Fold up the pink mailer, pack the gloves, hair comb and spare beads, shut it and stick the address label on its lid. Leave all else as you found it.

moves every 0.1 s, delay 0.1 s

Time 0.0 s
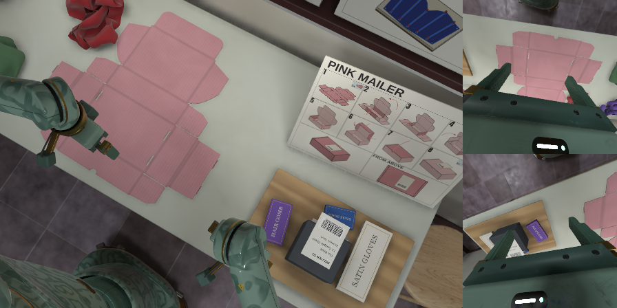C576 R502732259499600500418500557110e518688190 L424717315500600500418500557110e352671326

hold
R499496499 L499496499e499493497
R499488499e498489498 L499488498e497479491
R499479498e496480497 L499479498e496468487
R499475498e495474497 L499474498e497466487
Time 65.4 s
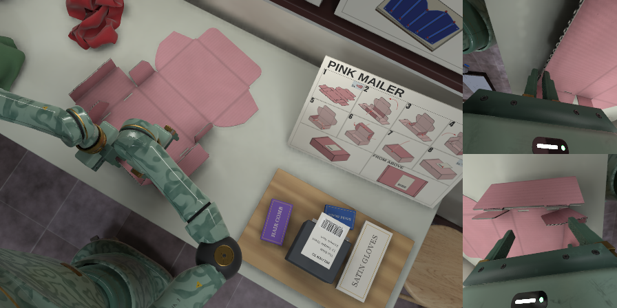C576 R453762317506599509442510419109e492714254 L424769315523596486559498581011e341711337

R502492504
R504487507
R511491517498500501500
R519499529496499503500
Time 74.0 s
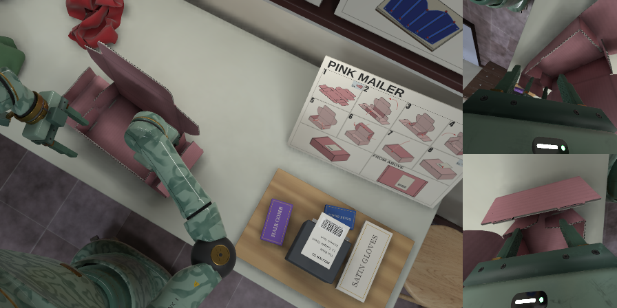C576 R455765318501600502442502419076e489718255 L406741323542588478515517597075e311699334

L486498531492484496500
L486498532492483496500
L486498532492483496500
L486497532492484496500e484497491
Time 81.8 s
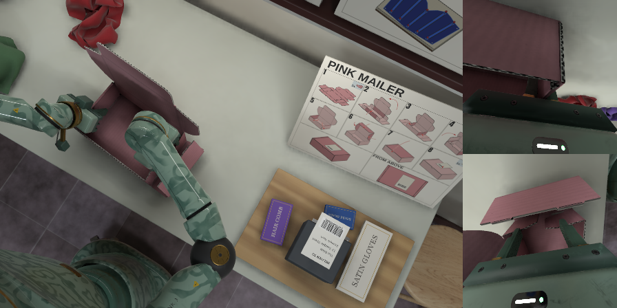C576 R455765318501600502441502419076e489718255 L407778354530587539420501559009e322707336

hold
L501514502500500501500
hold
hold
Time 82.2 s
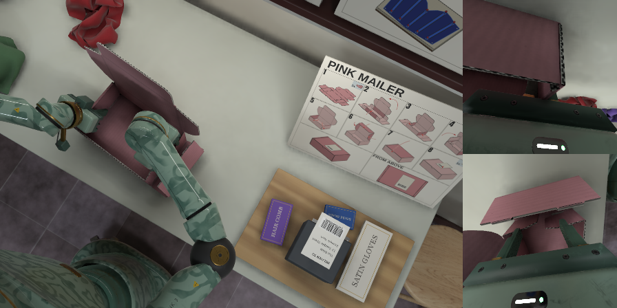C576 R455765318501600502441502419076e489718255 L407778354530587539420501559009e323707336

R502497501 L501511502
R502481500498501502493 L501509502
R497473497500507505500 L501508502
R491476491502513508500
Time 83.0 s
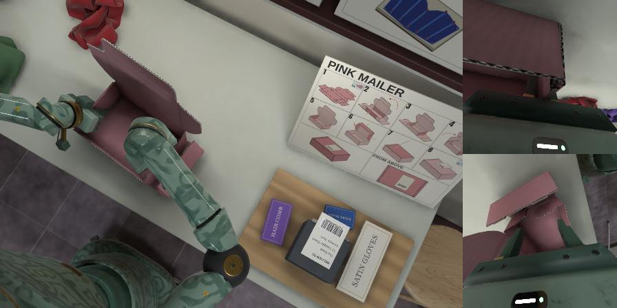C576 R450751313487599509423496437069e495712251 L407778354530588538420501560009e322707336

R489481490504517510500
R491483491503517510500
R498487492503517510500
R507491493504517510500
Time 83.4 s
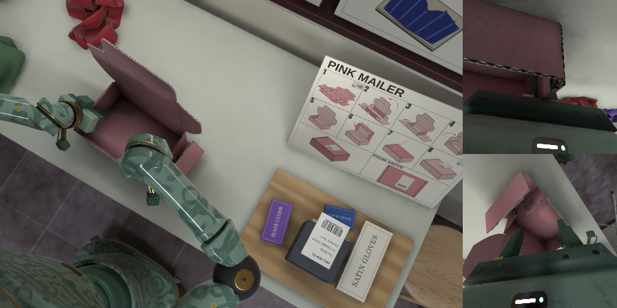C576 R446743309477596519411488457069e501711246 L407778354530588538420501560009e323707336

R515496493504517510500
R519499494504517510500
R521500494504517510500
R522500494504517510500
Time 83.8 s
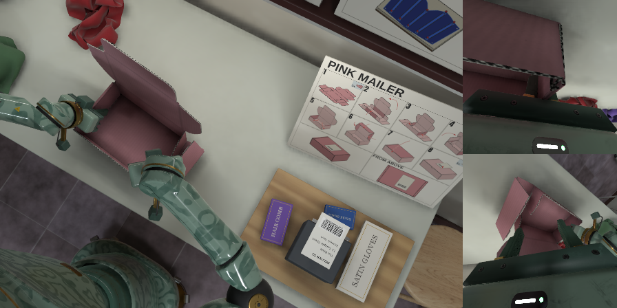C576 R452742306471590532405477479069e507713235 L407778354530588538420501560009e322707336

R523500494504517510500
R523501494504517510500e509512467
R522504495504517510500 Le504501501
R521508496504517510500
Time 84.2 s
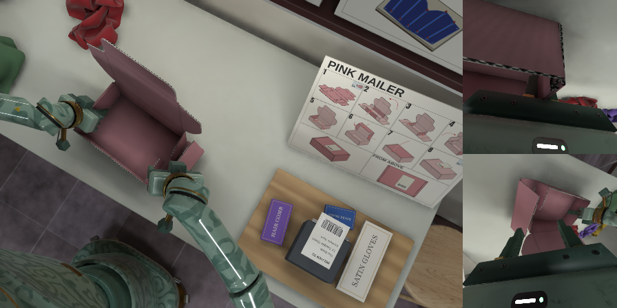C576 R461741303468584545407464501069e512717221 L407778354530588538420501560009e322707336

R521510497504518509500
R521512498504518509500
R520514499505517510500
R518515500505517510500
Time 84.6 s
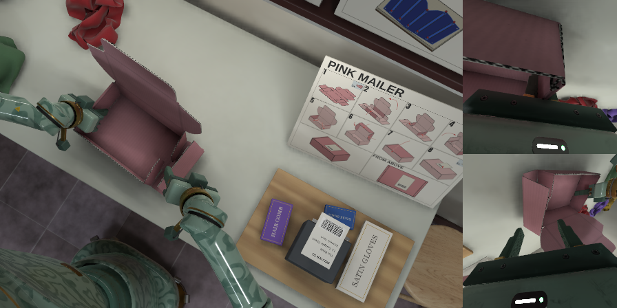C576 R470745301471576558416451522069e513722208 L407779354530588538420501560009e323706337

R514518503504517509500
R510520506504517509500
R509522507504518510500
R508521506504517509500
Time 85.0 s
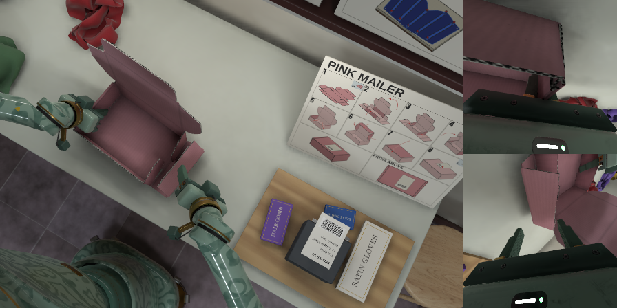C576 R475753303476569569430439537069e512727199 L407779354530588538420501560009e323706337

R505514504503511505500
hold
hold
hold
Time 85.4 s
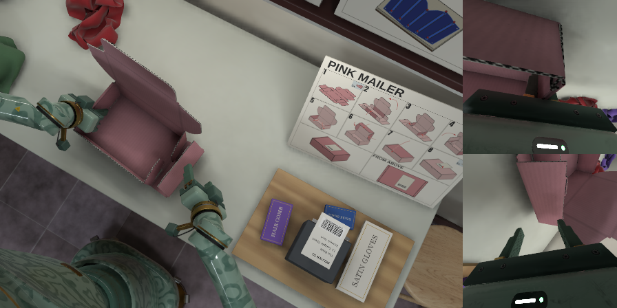C576 R477757304482565574440433544069e510731196 L407779354529588538420501560009e323706337

hold
hold
R501501501
R502501502
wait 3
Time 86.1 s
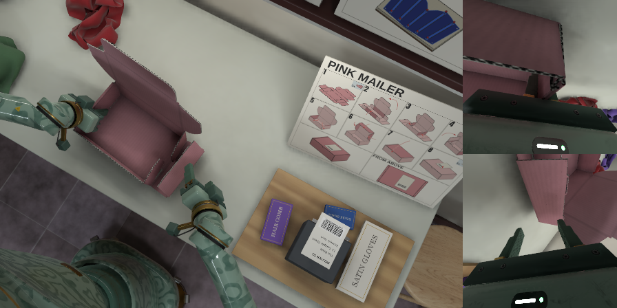C576 R477758304482565574440433544069e510731196 L407779354529588538420501560009e323706337

R489513509
R479525517
R474531521
R475528520500501500497
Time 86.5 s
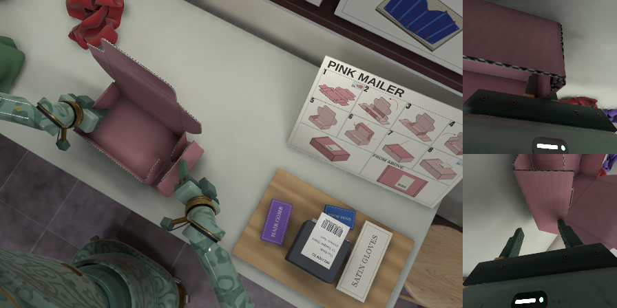C576 R472764308481565574440433543069e507736200 L407779354529588538420501560009e323706337

R479517516
R484504511500500500492
R488494509
R488491509
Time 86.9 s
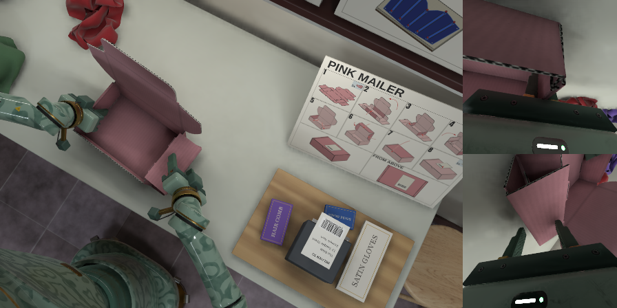C576 R464769314482564574440433543060e501744207 L407779354529588538420501560009e323706337

R488490510
R487491510
R486493511
R485493512
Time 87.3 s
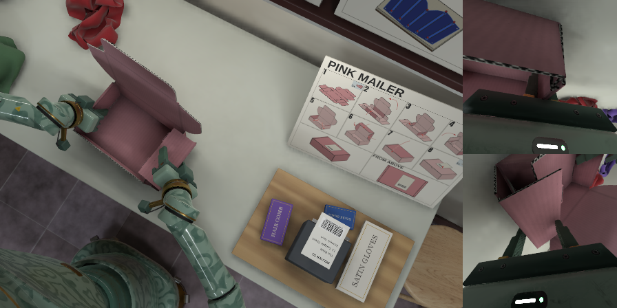C576 R458765318482564574440433544060e499745214 L407779354529588538420501560009e323706337

R486494511500500500497
R489496509499500500500
R493499506496500495500
R496502503492500490500
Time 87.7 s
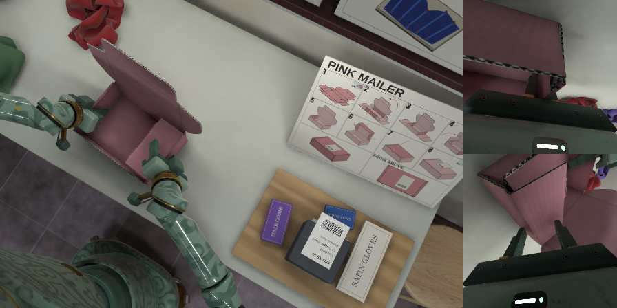C576 R453763322482566573439434545057e497746220 L407779354529588538420501560009e323706337

R497505502490500487500
R498507503490500487500
R498509503490500486497
R499510502490500486500
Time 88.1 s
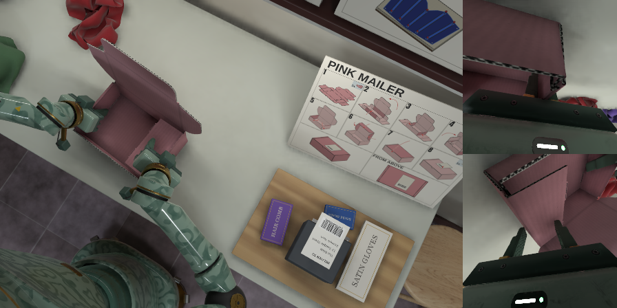C576 R452765322496577564429453552057e494743230 L408779354529588538420501560009e323706337

R499511501490500486495
R500513501490500487490
R501515501490500487500
R501517500489500487490
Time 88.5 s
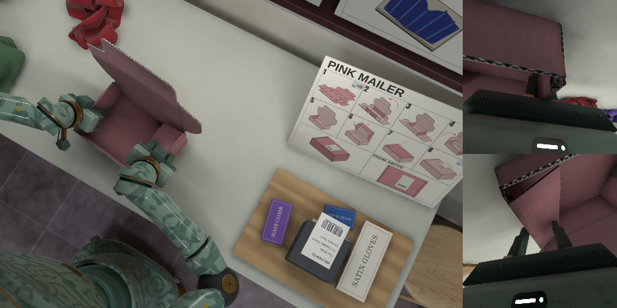C576 R452767322512584553422475557047e490740239 L407779354529588538420501559009e323706337

R504522498489500488490
R506527497489500489474
R508532495490500491500
R502502502500500500500 L502502502500500500500
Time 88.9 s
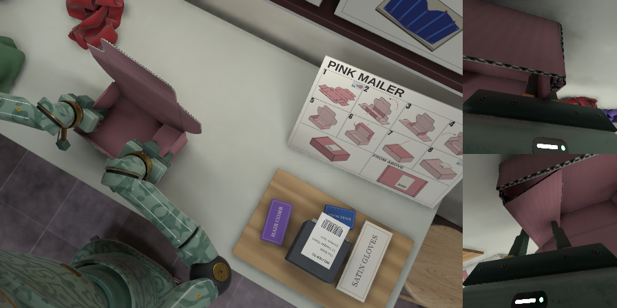C576 R452767322524585547420490559045e487738246 L407779354529588538420501559009e324706337

R502502502500500502510
R497499505500499503513
R494500502499499501500
hold
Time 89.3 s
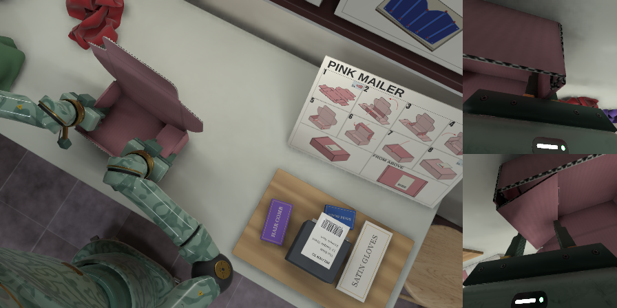C576 R453768323523586546420490559046e487738246 L408779355529588538420501559009e323706337

hold
R500502500
R499503500500500501500
R499504500499500501500
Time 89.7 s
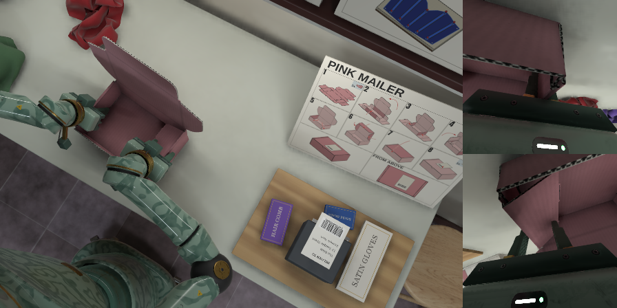C576 R453768323523585547420490559046e487738246 L408779355529588538419501559009e323706337

R499506500499499501503
R500507500499499502500
R500507500
R500504500499500501500
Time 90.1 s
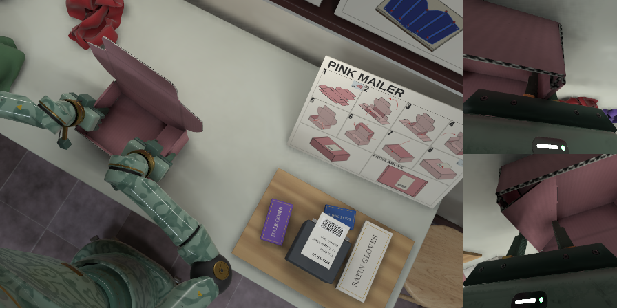C576 R453770323521587545420489558049e486738246 L408779355529588538419501559009e324706337

R500502500499500500497
hold
hold
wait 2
R501502499500500500490
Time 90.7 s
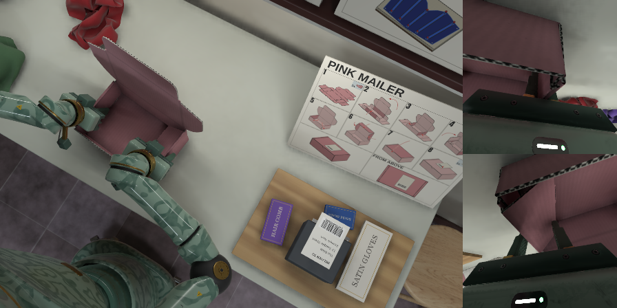C576 R453770323521587544420490559047e486738246 L408779355529588538419501559009e324706337

R501504499499500499490
R499505499499500499500
R500506499499500499492
R500506499499500499500
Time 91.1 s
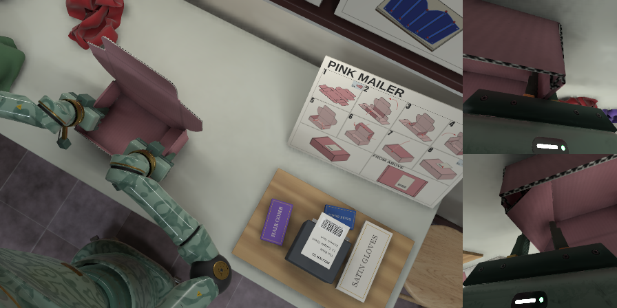C576 R454771323523587544420492559038e486738246 L408779355529588538419501559009e323706337

R499507499498499499500
R500508499498499499500
R500508499499500499500
R500506499499500499500
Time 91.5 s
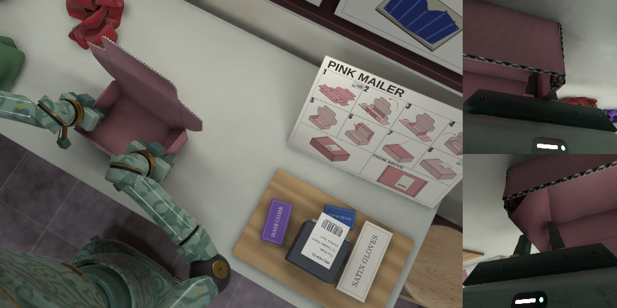C576 R454772323525587542419495559032e486738246 L408779355529588538419501559009e323706337

hold
hold
hold
R503505498499500499490
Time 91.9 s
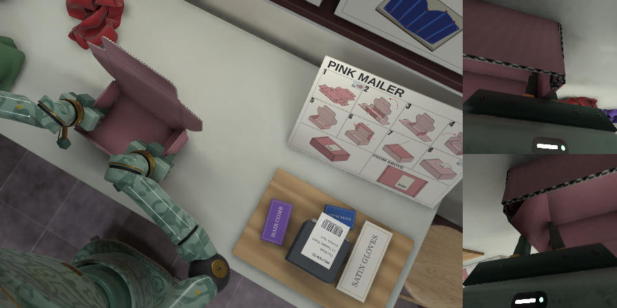C576 R454773322526587542419496559032e485739246 L408779355529588538419501559009e323706337

R505506496498500498490
R506507496498500498490
R506507496498500499490
R505505497499500500490
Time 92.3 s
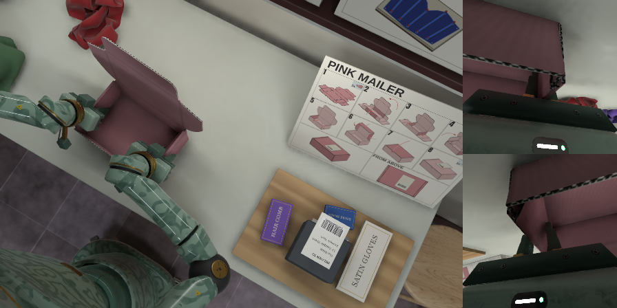C576 R455774322528587540419499559022e486739246 L408779355529588538419501559009e324706337

R503504498499500500490
R502503499499500500492
R502502499500500500493
R501502499500500500493
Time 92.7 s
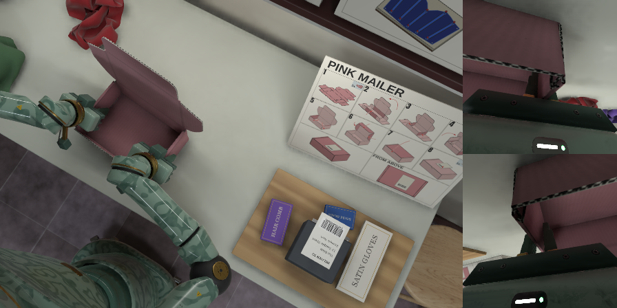C576 R456775321528587540419499558014e486739245 L408779354529588538419501559009e324706337

R501502499500501500494
R501502500500501500494
R500501500500500500494
R500501500
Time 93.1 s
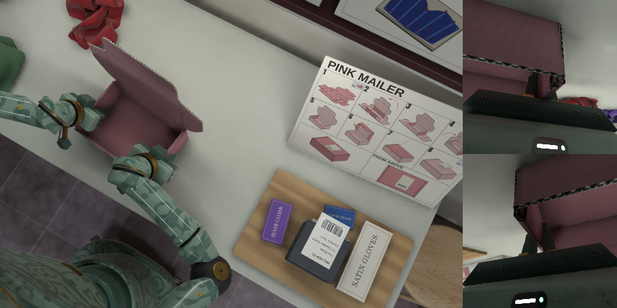C576 R457775321528587540419499559010e486739245 L408779354529588538419501559009e324706337

hold
hold
hold
hold
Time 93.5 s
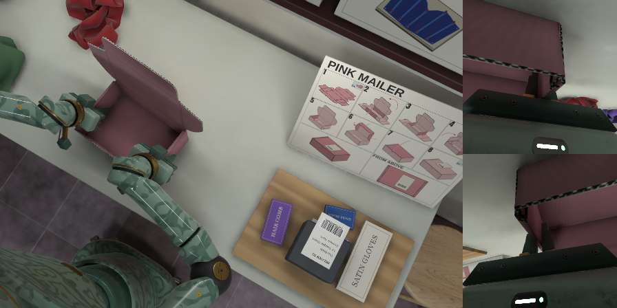C576 R457775321529587539419500558009e486739245 L408779354529588538419501559009e324706337

hold
hold
hold
R500506501500500501506
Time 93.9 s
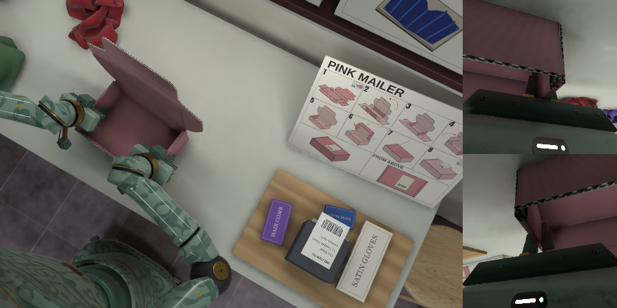C576 R457775321529587539419500559009e486739245 L408779354529588538419501559009e324706337

R501512501
R501518500
R501521500500501501500 L500502500
R501519499
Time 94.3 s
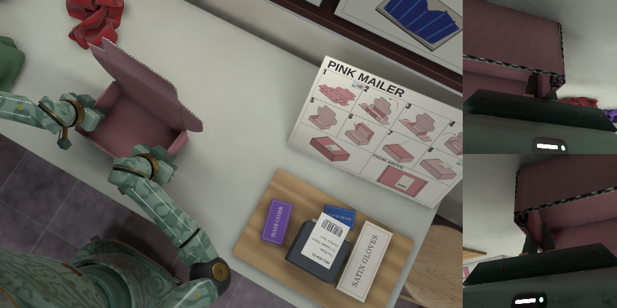C576 R457777321529587540419500558010e486740244 L408779354529588538419501559009e324706337

R501515499500500502506
R501516499
R502517499500500501500
R502516500
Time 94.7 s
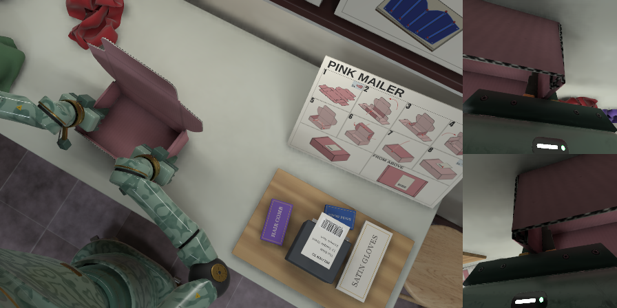C576 R457779320529587539419500559010e485741244 L408779354529588538419501559009e324706337

hold
hold
R501508500 L502498501
R501501500 L504495500500500500500
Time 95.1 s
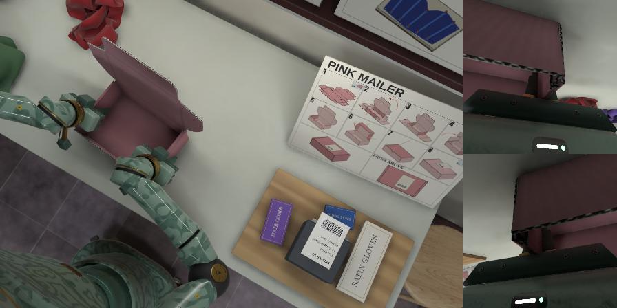C576 R457780320528588538419500559009e485741244 L408779354529588538419501559009e324706337

R506500499502496500500 L506494495500497500500
R512500498502492499500 L507496486500493499500
R518500497502489499500 L509498476500489499500
R522501497501486499500 L511499470500487499500
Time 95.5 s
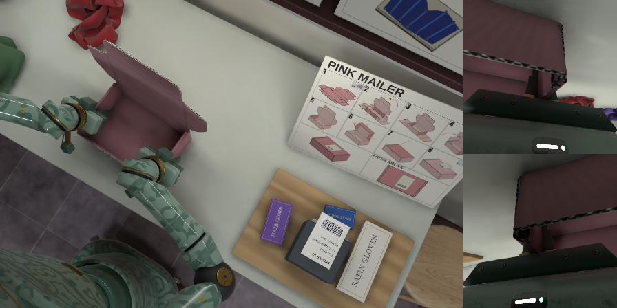C576 R460779320525588541415500553009e488740241 L410777351526588540416500553009e326705337

R523501497501485499500e522490479 L513500467500486499500
R521501497501486500500 L513500467500486499500
R517502498501488500500 L512499471500488499500
R512501498501490500519 L510499477499491499519
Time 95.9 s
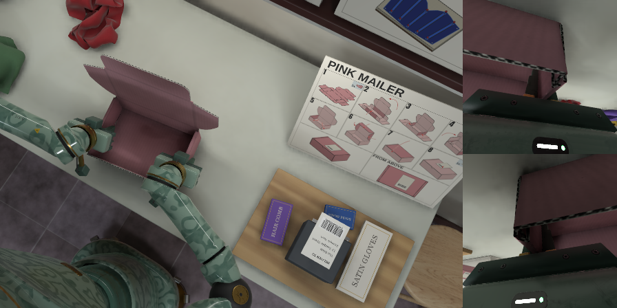C576 R470779318516588545406500535009e497737233 L413777339517588545406500535009e337706338

R506497499 L507495486499495499500
R502493500 L503490494
R501488500 L500487499
R500483499 L499483500
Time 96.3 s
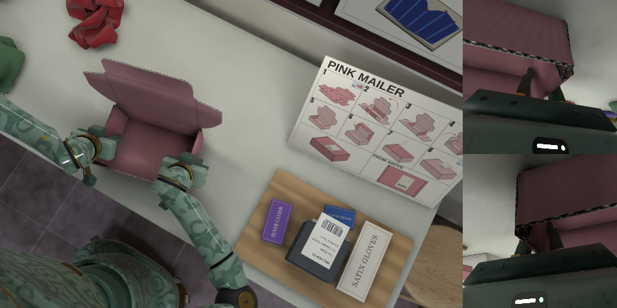C576 R472777318513588547404499528028e500735230 L416775334514588545404501529028e344706337

R501470499 L500471500
R500457499 L500457500
R500450500 L500449499
R500452499 L499452499
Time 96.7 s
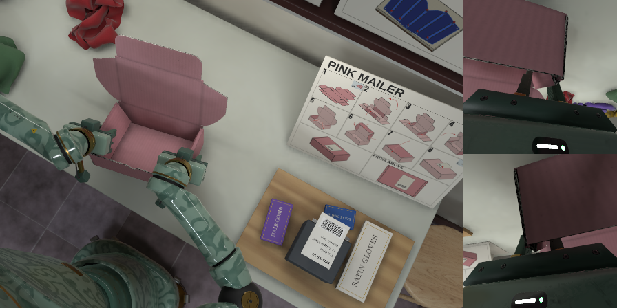C576 R472763318513587547404499528029e502730232 L416761334515588545404501529028e343698338

R500468500 L500470499
R499488500499499500497 L500489500
R499499500499499500508
R500500500500500500500 L500500500
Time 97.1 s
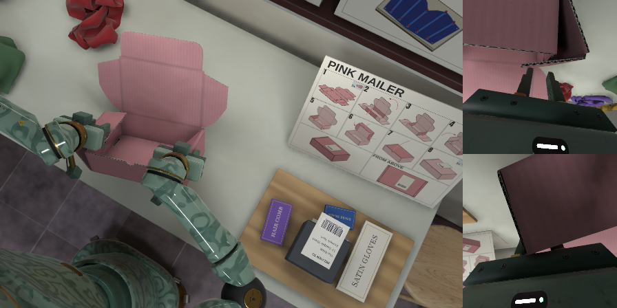C576 R472753318513588546404500528028e504723235 L416750334514588545404501529028e342689338

hold
hold
hold
hold
hold
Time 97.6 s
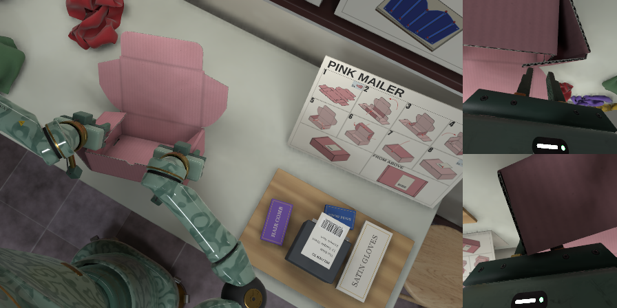C576 R472753318513588547404499528028e504723235 L416750334514588545404500529028e342689338

R499499499 L499499499
R499499498 L498499498
L498499498
R499499499
hold
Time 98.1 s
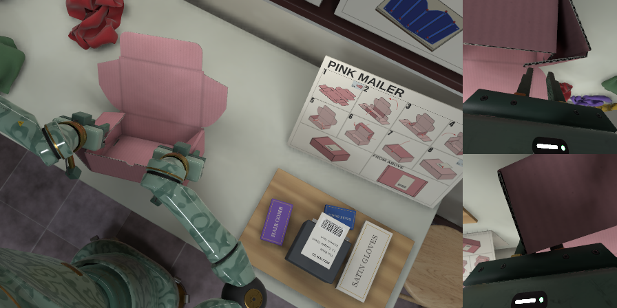C576 R472753318513587547404500528028e504722235 L415750334514588545404500529028e342689338

hold
R502507498500498500500 L497498498500499497530
R505514496500496500500 L494496496499499494500
R507517494 L493495495498499494500
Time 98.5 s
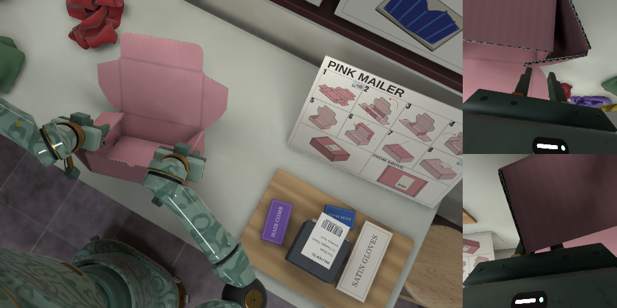C576 R473755317512588547404499527028e504723234 L414750333516588545404503528048e341689338

R506515493 L493495496499499494500
R503513491 L494496496499499494500
R500511490500499499500 L494498496499499494500
R498509489 L495501496499499494500
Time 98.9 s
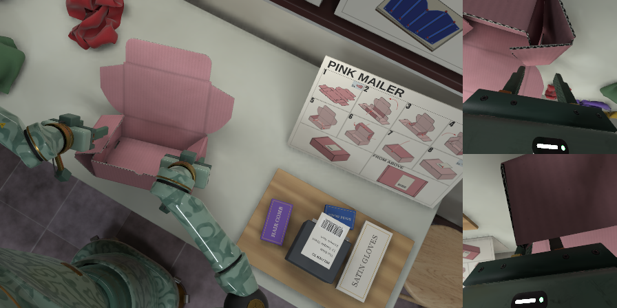C576 R474761314512587547403499525028e505727229 L412748331523587544404512527058e334690338

R498508489 L496503495498499494500
R498508489 L496505496498499494500
R497508489 L497505495499499494500
R497508489 L497505495499499494500
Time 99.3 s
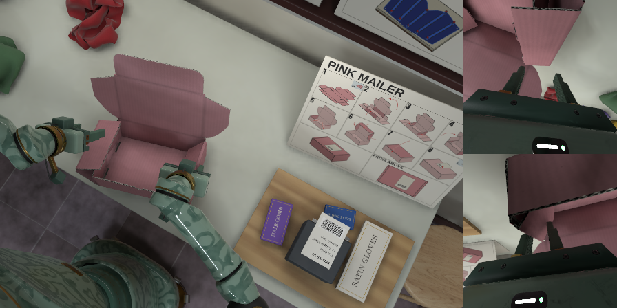C576 R474764310512587547403500524028e506728225 L410749330530586542406521525058e329693338

R498508490 L497504496499499494500
R498507493 L497502498499499496500
R498506495
R499504496
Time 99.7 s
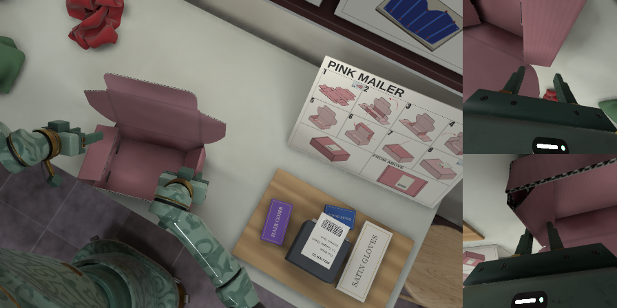C576 R473767306512587547403500524028e506730222 L409751328536584541407528523058e325696338

R500503497
R500502498500500500500
R500502499
hold
